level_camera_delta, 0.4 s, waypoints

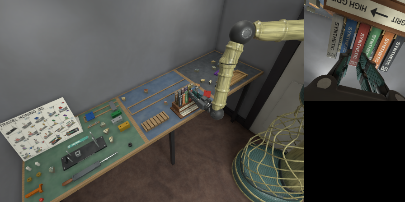R 213 803 843, -53 -3 85, -85 0 -53, 24. Base. Camera 954, -8 71 70, 99 11 0

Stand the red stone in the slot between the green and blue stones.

R500500501497500497490 B500500500
